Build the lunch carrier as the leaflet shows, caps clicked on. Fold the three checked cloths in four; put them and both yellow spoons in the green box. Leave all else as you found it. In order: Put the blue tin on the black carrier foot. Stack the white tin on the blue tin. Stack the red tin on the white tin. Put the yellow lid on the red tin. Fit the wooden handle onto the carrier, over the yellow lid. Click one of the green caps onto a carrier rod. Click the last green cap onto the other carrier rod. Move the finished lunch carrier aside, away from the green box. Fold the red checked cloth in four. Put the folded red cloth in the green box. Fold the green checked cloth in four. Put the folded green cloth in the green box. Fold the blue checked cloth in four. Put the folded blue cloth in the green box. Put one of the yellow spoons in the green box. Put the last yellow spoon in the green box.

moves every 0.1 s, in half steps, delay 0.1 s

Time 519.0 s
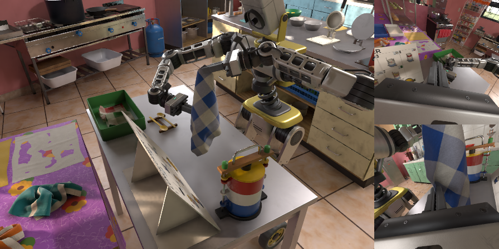C534 R508650493585513449449501414002e477629590 L512597476407532521522500598002e615591417

R482478523517504527500 L507508489497496492500
R480476524518504529500 L507508489499496491500
R481476526519502531500 L507510489499496491500
R483474525520500532500 L508512486498494489500
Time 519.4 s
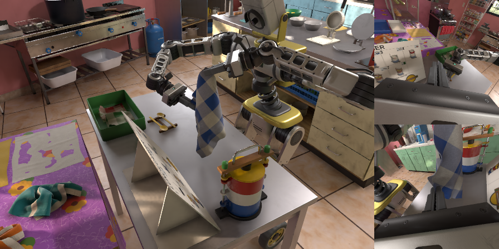C534 R504645498579535450446500416002e475618596 L513599474409537518520500598002e616591417

R486472523517500532500 L508514486498496489500
R488468522517498532500e503438508 L510516486498496489500e509494504
R490466522519498531500 L512518485498496489500
R494464520519498531500 L512518485497496488500
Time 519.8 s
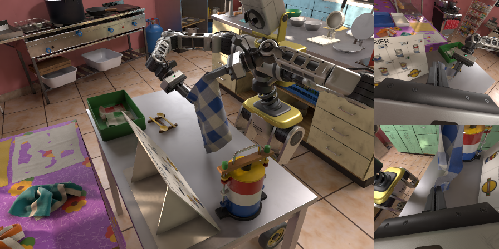C534 R501639504568559457446499416002e475605599 L515602471411544514516500599002e618590418

R494464520519496531500 L511520484499496487500
R492464521519496531500 L511520484499496487500
R492464521517496532500 L512520485499494487500
R494464520517496532500 L510522489497494488500
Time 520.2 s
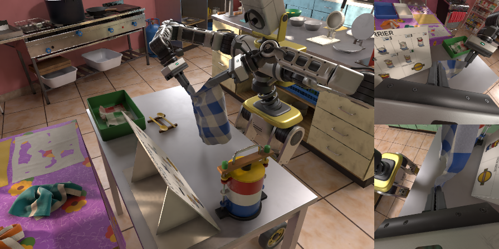C534 R499631508552579468448500414002e477594597 L517606468416552511513500599002e619590418

R496464519517496532500 L508524495499496487500
R497464518517494532500 L507526500500494486500
R500466519517494532500 L506528506499494484500
R502466518517494532500e519446481 L505530508498494485500
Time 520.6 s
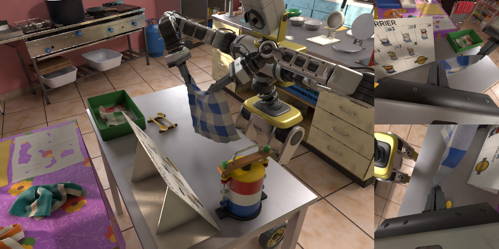C534 R498623513532593481451499413002e479583594 L519611466421561507508499600002e618590418

R502464518517494532500e523446481 L504530510498494485500
R501464516516494533500e523452481 L505530511499494484500
R501464516515494531500e523456481 L505530511499494484500
R501466513515494531500 L504528514499494484500
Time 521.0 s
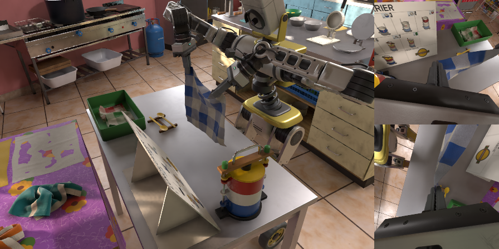C534 R499615516509599494455499411002e484572590 L520618468428570503504500600002e612587418

R503468512515494531500 L502528522501492483500
R503468512516492533500 L498528527501492483500
R502470511514492534500 L497528530500492481500
R503470508513494532500e540454485 L498526532502492480500
